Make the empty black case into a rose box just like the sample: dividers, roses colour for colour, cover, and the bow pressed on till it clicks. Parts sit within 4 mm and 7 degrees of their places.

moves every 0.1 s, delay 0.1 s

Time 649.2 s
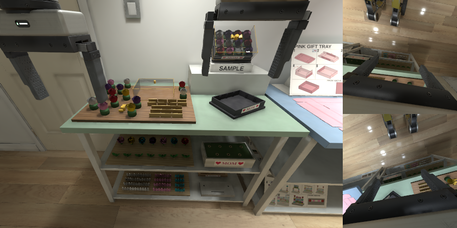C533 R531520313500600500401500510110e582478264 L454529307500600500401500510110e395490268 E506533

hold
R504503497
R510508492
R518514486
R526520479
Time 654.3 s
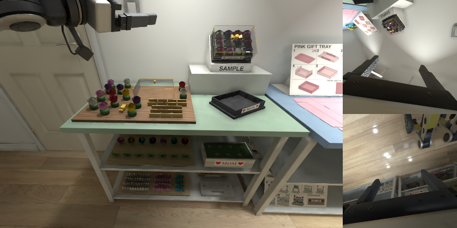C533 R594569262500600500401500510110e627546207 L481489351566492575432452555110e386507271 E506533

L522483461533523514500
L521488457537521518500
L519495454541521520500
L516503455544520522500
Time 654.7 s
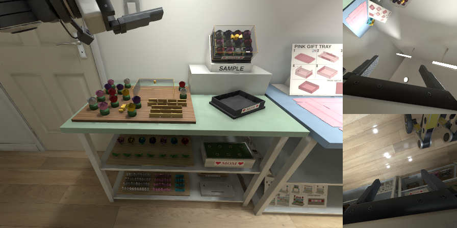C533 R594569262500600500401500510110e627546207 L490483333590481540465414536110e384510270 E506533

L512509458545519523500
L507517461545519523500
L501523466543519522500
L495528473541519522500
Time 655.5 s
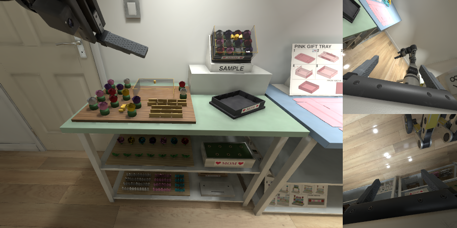C533 R594569262500600500401500510110e627546207 L489502307592536487514437424110e386509272 E506533

L473529500525517521500e503499504
L471526503523516520500e503498503
L471522504520515519500e503497502
L471518505516513518500e503497502
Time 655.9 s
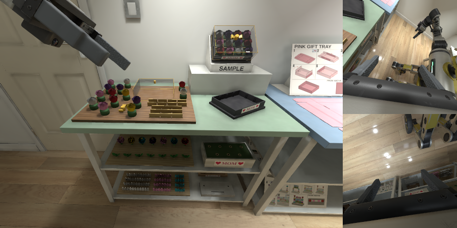C533 R594569262500600500401500510110e627546207 L477514308572568486506474404110e387509274 E506533

L471515506514512517500e503498503
L472512507511511516500e502499503
L475509506509510514500
L478507505507508512500
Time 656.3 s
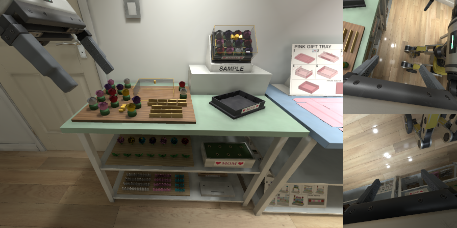C533 R594569262500600500401500511110e627546207 L464520310551585490492493401110e388508275 E506533

L480505504505506511500
L483503503504505509500
L488502502503504507500
L491501502502503504500
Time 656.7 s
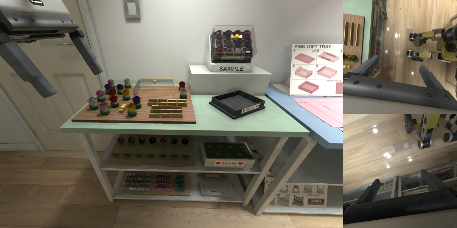C533 R594569262500600500401500510110e627546207 L456522312537593493483499401110e388508275 E506533

L495501501501502503500
hold
L500500500
hold
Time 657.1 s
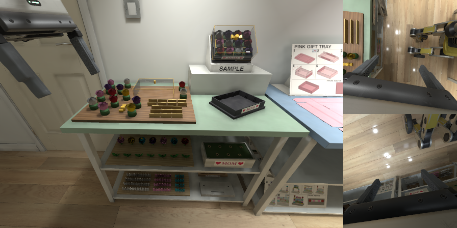C533 R594569262500600500401500510110e627546207 L454523312533594493481500402110e389507275 E506533

hold
E501501
E517506
E545516
E574527
E589533
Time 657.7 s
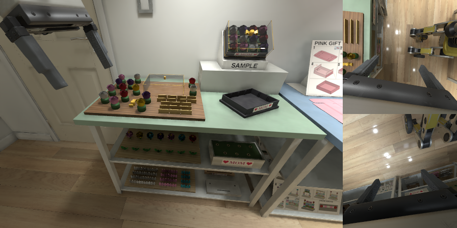C535 R598568253500600500402500521110e624545193 L464522317532594490471500404110e394506287 E512535

E583531
E556521
hold
hold
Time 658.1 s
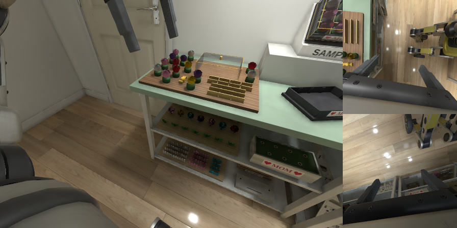C542 R601566221500600500414500551110e607542157 L494519325527594480442500419110e419504319 E531542

hold
hold
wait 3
B503500494
B509500484
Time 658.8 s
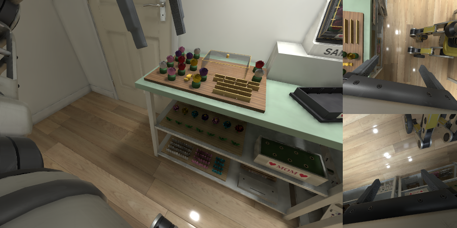C543 R600566219500600500415500553110e606542155 L496519325527594479440500420110e421503321 E532542

B517500471
B523499459
B529498448
R500500499 L502500500 B534498440
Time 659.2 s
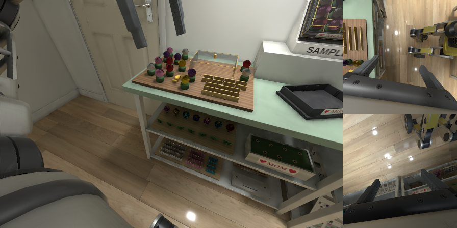C543 R600566219500600500415500553110e606542154 L496519325527594479440500420110e421503321 E532542

B537498433
B540498428
B541497425
B542497425
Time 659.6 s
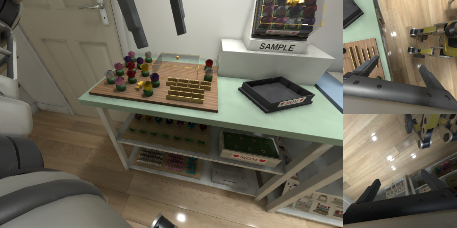C543 R600565219500600500415500553110e606542154 L497519325527594479440500420110e421503321 E532542

B541497427
B539497431
B535498437
B530498445
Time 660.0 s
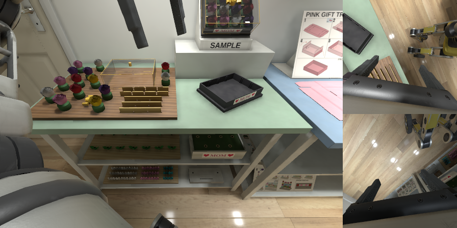C543 R600565219500600500415500553110e605542154 L497519325527594479440499420110e421503321 E532542

B525499454
B519499465
R500500500 L499500500 B513500477
R500500500 B506500490
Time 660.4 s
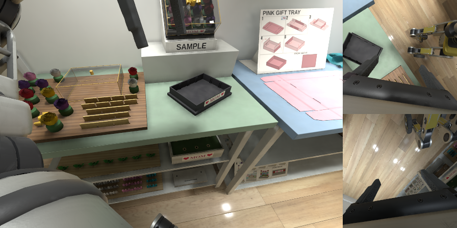C543 R600566219500600500415500553110e605542154 L496519325527594479440499420110e421503321 E532542

R500500501 L498500499 B504500505
B509500522
B518501539
L500501502 B525501553
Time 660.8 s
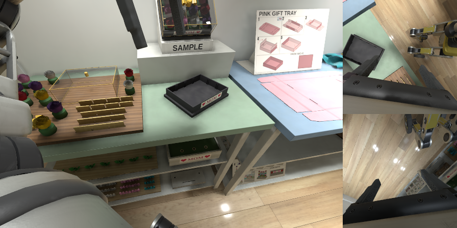C543 R600566219500600500415500553110e606542155 L496519325527594480440500420110e421504321 E532542

R500500501 B530502561
R500500501 L499500500 B531502565
B530502563
B526501555
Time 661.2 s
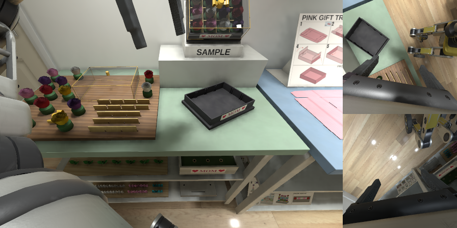C543 R600566220500600500415500553110e606542155 L496519325527594479440500420110e421504321 E532542

B520501543
B512500527
L500499500 B504500510
R500500498 L501499499
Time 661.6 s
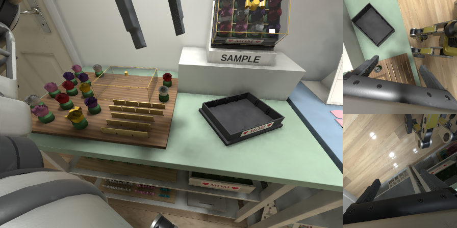C543 R600566220500600500415500553110e606541155 L496519325527594479440500420110e421504320 E532542

L501500499
hold
hold
hold
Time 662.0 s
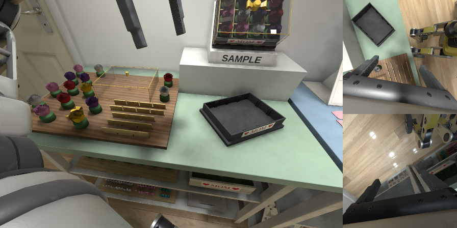C543 R600566219500600500415500553110e606542155 L496519325527594479440500420110e421504321 E532542

L496508503500499500500
L491517507500498499482
L486528512500493499500
L482537516499488498474
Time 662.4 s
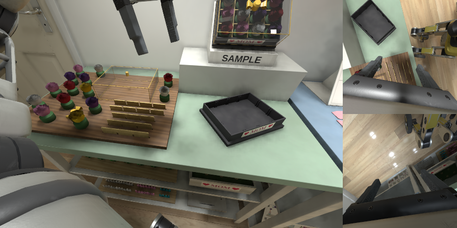C543 R600566219500600500415500553110e606542155 L494524327528594480442500418092e418506320 E532542

L479542518498486498500
L478544519499485498475
L478544519499484497500
L478544519499484497475
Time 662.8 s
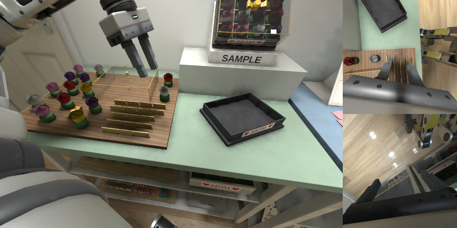C543 R600566219500600500415500553110e606542155 L484543335535593485462500408041e406518316 E532542

L478544519499485498500
L479543519500486498500
L481538516500489498500
L484531513500493499500
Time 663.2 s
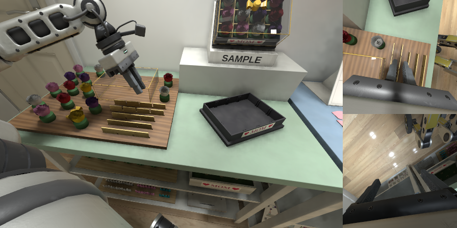C543 R600566219500600500415500553110e606542155 L475562343541591493483500401016e396528307 E532542

L488522510
L492514506501499500497
L496507503
hold
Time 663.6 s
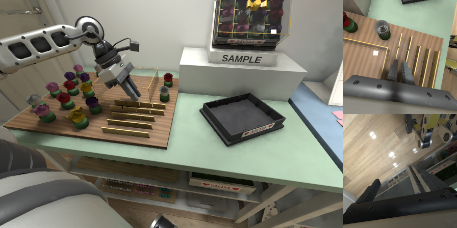C543 R600566219500600500415500553110e606542155 L470571347542591495487500401013e393530303 E532542

hold
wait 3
L501507504499501500500
L502514508
L502516508500501500500
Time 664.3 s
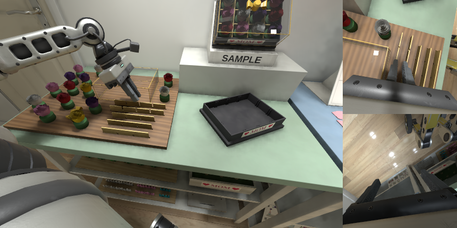C543 R600566219500600500415500553110e606542155 L470572348542591494487500401013e394530304 E532542

L501515504
L500513501
L500510500
L500506500
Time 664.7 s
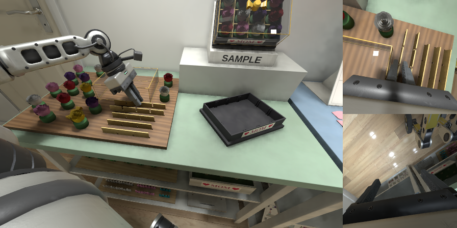C543 R600566219500600500415500553110e606542155 L471579350542591494486500401013e395531305 E532542

hold
hold
L500500500500500500487
hold
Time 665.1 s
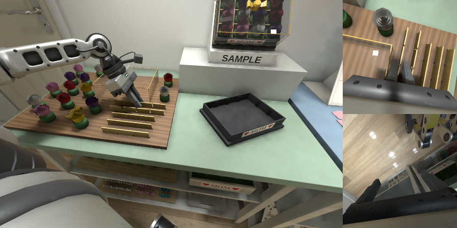C543 R600566219500600500415500553110e606542155 L471580350542591494486500401013e395531305 E532542

hold
hold
hold
hold
L500493500
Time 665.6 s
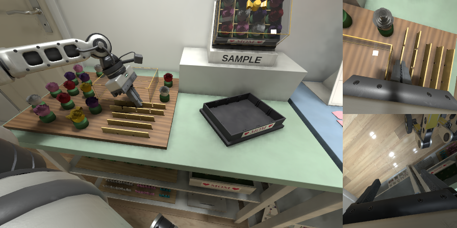C543 R600566219500600500415500553110e606542155 L471580350542591494486500401002e395531305 E532542

L502485500
L512481497500499500500
L524480494500498500500
L536481491500495500500e515489516
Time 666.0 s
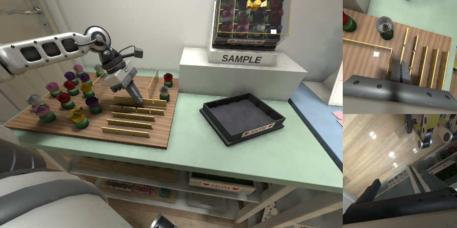C543 R600566219500600500415500553110e606542155 L473575349542591494487500401002e395530306 E532542

L545483489500491500500e520485520
L550486488500490500500
L551489488500490500500
L552493491500490500500
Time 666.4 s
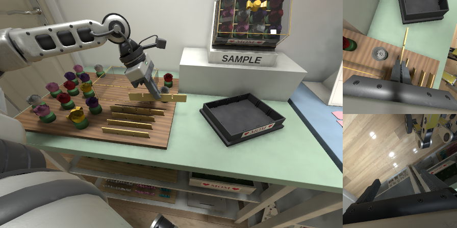C543 R600566219500600500415500553110e606542155 L492568345542591499498500400002e404524315 E532542

L552495494500490499500
L553497496500490499500e542481521
L553499498500489499500
L553500500500489500500
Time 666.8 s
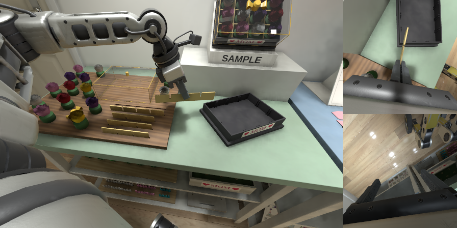C543 R600566219500600500415500553110e606542155 L515565342542591505513500401002e421517325 E532542

L553501501500490500500
L553502503500490499500
L551504504501490499500
L545504503501493499500
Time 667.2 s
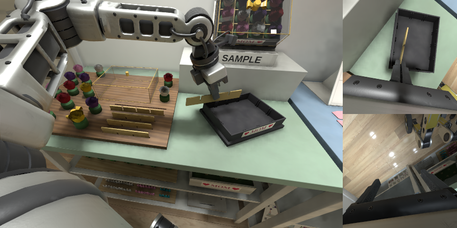C543 R600566219500600500415500553110e606542155 L538566342540591511528500404002e444512331 E532542

L538503503
L526502503500499500500
L516502502
L508501501
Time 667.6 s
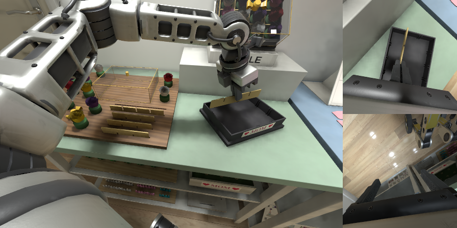C543 R600566219500600500415500553110e606542155 L555567343539591514534500406002e462512332 E532542

L502500501
hold
hold
hold
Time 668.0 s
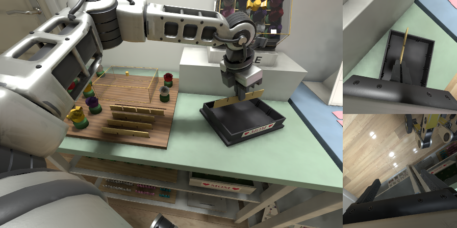C543 R600566219500600500415500553110e606542155 L557567344539591514534500406002e464512332 E532542

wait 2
L500501500
L500504499
L500506499
L500506499
L500505498e500499500
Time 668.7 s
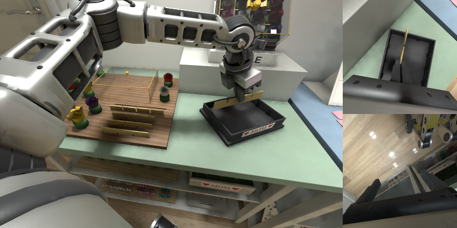C543 R600566219500600500415500553110e606542155 L557569344539591514534500406002e464513332 E532542

L500505498e500499500
L501505499
L500506500
L500506500
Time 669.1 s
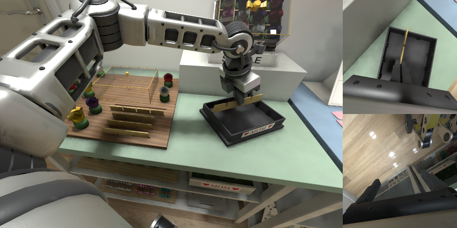C543 R600566219500600500415500553110e606542154 L557572343539591514534500406002e464513332 E532542

L500506500
L500506500
L500505500
L500505500
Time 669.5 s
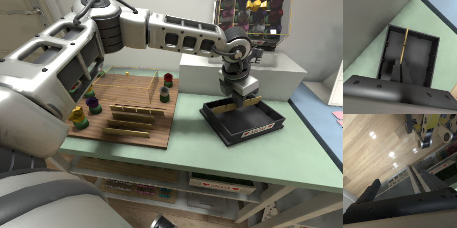C543 R600566219500600500415500553110e606542154 L557574343539591514534500406002e464514332 E532542

L500506500
L500506500
L500506500
L500506500
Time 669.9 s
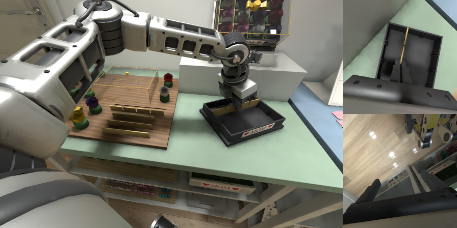C543 R600566219500600500415500553110e606542154 L557577343539591515534500406002e464516332 E532542

L500505500
L500504500
L500502500500501500500
hold
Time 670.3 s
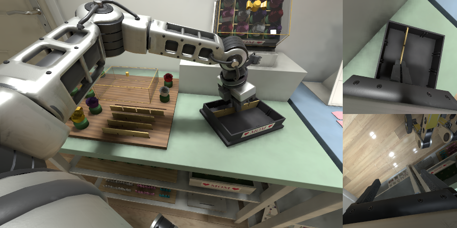C543 R600566219500600500415500553110e606542155 L557579343540590515534500406002e464517333 E532542

hold
L500502500500500500517
hold
L500501500
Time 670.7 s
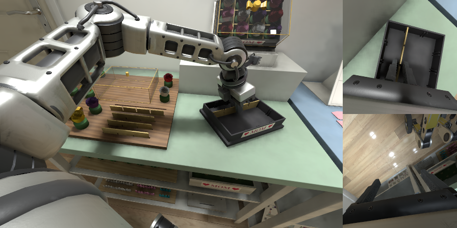C543 R600566219500600500415500553110e606542154 L557579343540590514534500406019e464517333 E532542

hold
L500499500
L500492500
L500483500
L496480500
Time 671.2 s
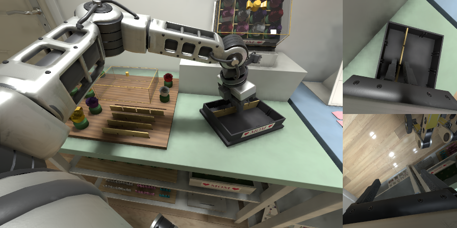C543 R600566219500600500415500553110e606542154 L557577343540590514534500406019e464516332 E532542

L489482500
L476486500500503500500
L463490500500506500500e462495500
L455496500499508500500
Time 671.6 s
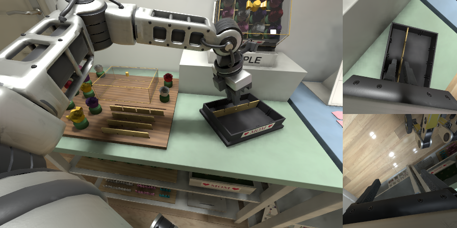C543 R600566219500600500415500553110e606542155 L549569343541590513531500405019e458513332 E532542

L452499499500509500500
L450501499500509500500
L450502499500509501500
L450502500499510501500
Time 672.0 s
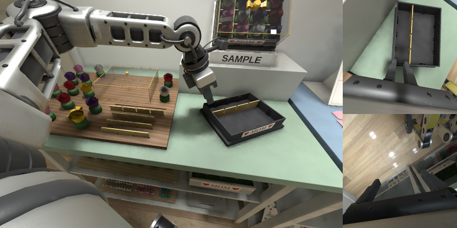C543 R600566219500600500415500553110e606542155 L528569343542590508518500402019e436515331 E532542

L450502500499510500500
L450503499500509500500
L450503499500509501500
L451502500500510501500
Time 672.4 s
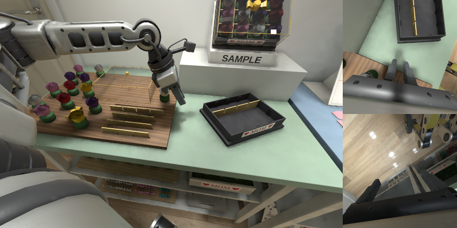C543 R600566219500600500415500553110e606542155 L506570342543590502504500400019e415521323 E532542

L451502500500510501500
L450502499499509501500
L452502499499508501500
L458502500500506500500
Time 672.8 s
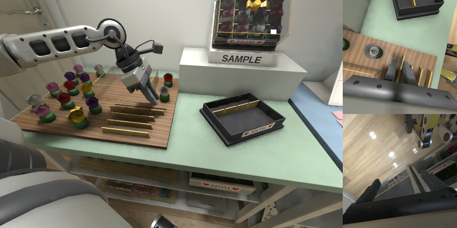C543 R600566219500600500415500553110e606542155 L484570342542591496490500401019e400527311 E532542

L465502500
L475501500
L485501500
L493501500
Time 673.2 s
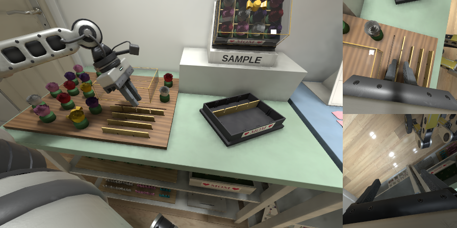C543 R600566219500600500415500553110e606542155 L471571341542590494486500401019e392531301 E532542

L497500500
hold
hold
hold
L500508501
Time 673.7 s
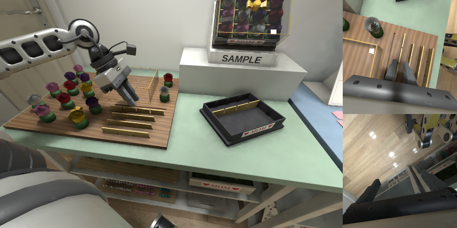C543 R600566219500600500415500553110e606542155 L469571341542591494486500401019e391532299 E532542

L499515501
L499517500
L500515500
L500512500
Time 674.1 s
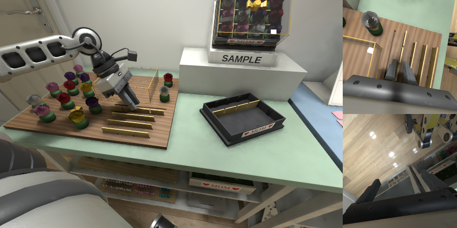C543 R600566219500600500415500553110e606542155 L469576342542591494486500401019e391532299 E532542

L499510500
L500506500
hold
hold
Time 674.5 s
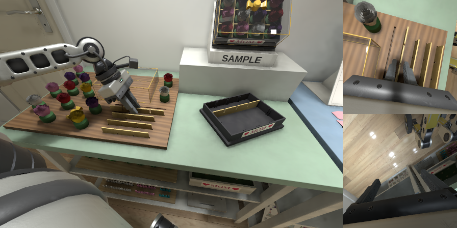C543 R600566219500600500415500553110e606542155 L469580342542590494486500401019e391532299 E532542

L500500500500500500481
hold
hold
hold
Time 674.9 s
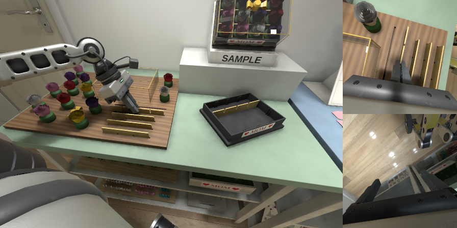C543 R600566219500600500415500553110e606542155 L469581342542591494486500401002e391532299 E532542

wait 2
L500493500
L502487500
L510483499
L521483497500498500500
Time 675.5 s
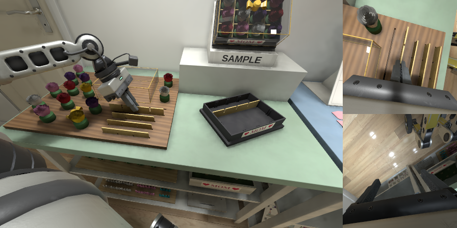C543 R600566219500600500415500553110e606542155 L470578342542591494486500401002e391532299 E532542

L534485496500495500500
L544487495500493500500
L549490494500492500500e527484529
L550492494500491500500e530480529
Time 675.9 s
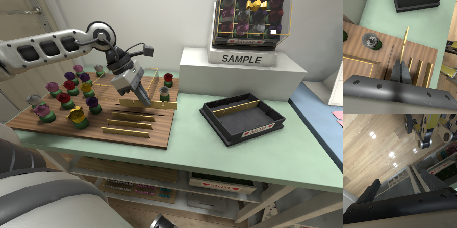C543 R600566219500600500415500553110e606542155 L483571340542591497492500400002e397529308 E532542

L550492495500491499500
L550493494500491499500
L550494494500491500500
L550495494500491500500
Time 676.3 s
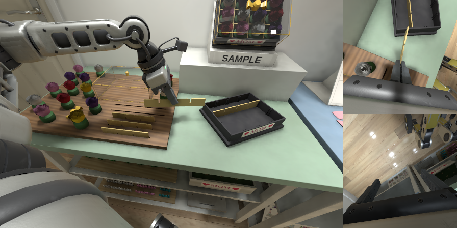C543 R600566219500600500415500553110e606542155 L506568338542591502506500400002e412521321 E532542

L550495494500491499500e546482518
L550496494500491499500
L550497495500491500500
L549499494500491500500
